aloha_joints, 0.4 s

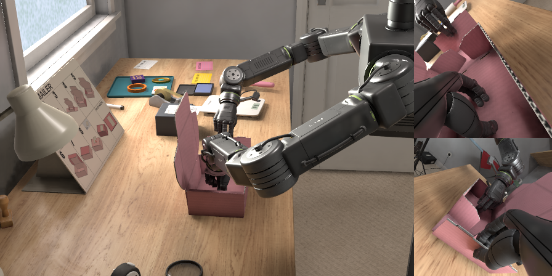R joints 57 56 -77 86 123 -55 -81, 484 -196 819, 1 21 -98, 3 98 21, 0, tips 12 34 103, 19 43 105, 5 44 104, -9 36 47, -18 35 43. L joints 63 32 -91 93 75 -45 -18, 466 28 767, -1 8 -100, -22 97 8, 30, tips 12 -19 104, 20 -61 105, 6 -61 105, -8 -34 56, -18 -33 50. Torso joints 699. Base. Camera 227 1391 1590, 18 -89 -43, -98 -19 -2
[1.094, 0.565, -1.591, 1.627, 1.310, -0.783, -0.321, 0.37, 0.012, -0.019, 0.104, 0.020, -0.061, 0.105, 0.006, -0.061, 0.105, -0.008, -0.034, 0.056, -0.018, -0.033, 0.050, 0.995, 0.970, -1.342, 1.503, 2.152, -0.964, -1.408, 0.00, 0.012, 0.034, 0.103, 0.019, 0.043, 0.105, 0.005, 0.044, 0.104, -0.009, 0.036, 0.047, -0.018, 0.035, 0.043, 0.699, 0.000, 0.000, 0.000]

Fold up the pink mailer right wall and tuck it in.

[1.085, 0.548, -1.605, 1.600, 1.304, -0.789, -0.322, 0.48, 0.012, -0.019, 0.104, 0.022, -0.076, 0.106, 0.006, -0.064, 0.108, -0.008, -0.034, 0.055, -0.017, -0.033, 0.050, 0.992, 0.965, -1.342, 1.495, 2.151, -0.964, -1.410, 0.02, 0.012, 0.031, 0.103, 0.018, 0.045, 0.105, 0.005, 0.047, 0.104, -0.009, 0.036, 0.047, -0.018, 0.034, 0.043, 0.698, 0.000, 0.000, 0.001]
